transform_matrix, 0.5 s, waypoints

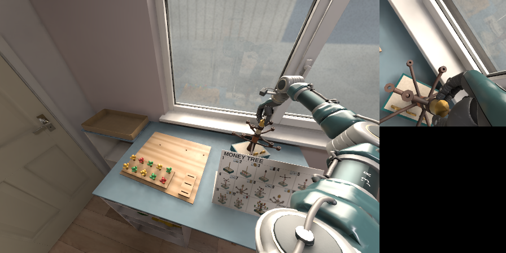R 399 -673 1187, -32 13 -94, 86 -37 -35, 25, tips 14 28 124, 24 66 125, 6 68 125, -10 40 60, -21 40 55. Base. Head -30 40. Camera 125 -52 1616, 66 -38 -64, -50 -87 0
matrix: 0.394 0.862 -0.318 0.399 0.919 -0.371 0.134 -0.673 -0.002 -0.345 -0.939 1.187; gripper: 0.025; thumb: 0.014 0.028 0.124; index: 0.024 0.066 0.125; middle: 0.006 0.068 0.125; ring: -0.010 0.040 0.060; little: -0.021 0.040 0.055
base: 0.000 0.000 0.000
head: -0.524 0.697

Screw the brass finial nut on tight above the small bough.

matrix: 1.000 -0.021 -0.007 0.399 -0.018 -0.943 0.333 -0.673 -0.014 -0.333 -0.943 1.187; gripper: 0.010; thumb: 0.016 0.043 0.120; index: 0.023 0.060 0.123; middle: 0.006 0.059 0.122; ring: -0.010 0.041 0.057; little: -0.021 0.041 0.052
